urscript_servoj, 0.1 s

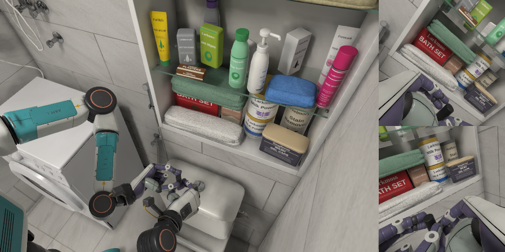R joints 66 46 -85 115 -151 30 -67, 507 31 1027, -1 82 -57, 100 1 0, 20, tips 16 29 122, 24 64 123, 7 65 123, -8 29 64, -17 31 56. L joints 75 26 -110 125 -10 -115 -165, 499 39 1062, 90 -39 -20, -39 -92 5, 22, tips 15 -30 121, 23 -67 123, 7 -66 121, -8 -28 67, -17 -30 59. Torso joints 479. Camera 465 -319 1755, 16 61 -78, 94 -32 -6
servoj([1.1446, 0.7967, -1.4826, 2.0007, -2.6441, 0.5264, -1.1766]) # right
rq_move(199) # right
set_thumb([0.016, 0.029, 0.122]) # right
set_index([0.024, 0.064, 0.123]) # right
set_middle([0.007, 0.065, 0.123]) # right
set_ring([-0.008, 0.029, 0.064]) # right
set_little([-0.017, 0.031, 0.056]) # right
servoj([1.3136, 0.4519, -1.9233, 2.1774, -0.1703, -2.0057, -2.8757]) # left
rq_move(196) # left
set_thumb([0.015, -0.030, 0.121]) # left
set_index([0.023, -0.067, 0.123]) # left
set_middle([0.007, -0.066, 0.121]) # left
set_ring([-0.008, -0.028, 0.067]) # left
set_little([-0.017, -0.030, 0.059]) # left
set_torso([0.479])

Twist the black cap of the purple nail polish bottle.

servoj([1.1445, 0.7969, -1.4822, 2.0006, -2.6450, 0.5275, -1.1767]) # right
rq_move(240) # right
set_thumb([0.017, 0.057, 0.110]) # right
set_index([0.022, 0.047, 0.118]) # right
set_middle([0.006, 0.052, 0.117]) # right
set_ring([-0.009, 0.029, 0.063]) # right
set_little([-0.016, 0.031, 0.058]) # right
servoj([1.3159, 0.4567, -1.9272, 2.1793, -0.1731, -1.9948, -2.8752]) # left
rq_move(178) # left
set_thumb([0.015, -0.026, 0.122]) # left
set_index([0.023, -0.069, 0.123]) # left
set_middle([0.006, -0.069, 0.122]) # left
set_ring([-0.008, -0.029, 0.073]) # left
set_little([-0.017, -0.031, 0.068]) # left
